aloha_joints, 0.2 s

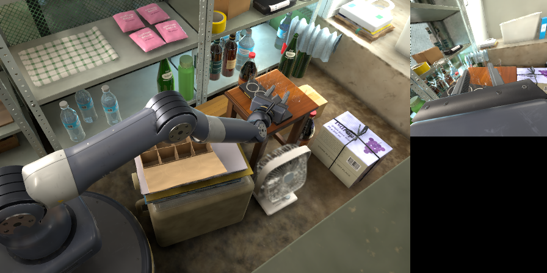R joints 12 84 39 130 40 39, 884 -56 527, 95 31 -8, 31 -95 1, 43. Torso joints 132. Base. Camera 149 -454 1298, 42 43 -80, 75 -65 5
[0.201, 1.469, 0.678, 2.267, 0.696, 0.689, 0.39, 0.132, 0.000, 0.000, 0.000]

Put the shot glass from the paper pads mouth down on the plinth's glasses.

[0.201, 1.478, 0.669, 2.268, 0.696, 0.689, 0.35, 0.132, 0.000, 0.000, 0.000]
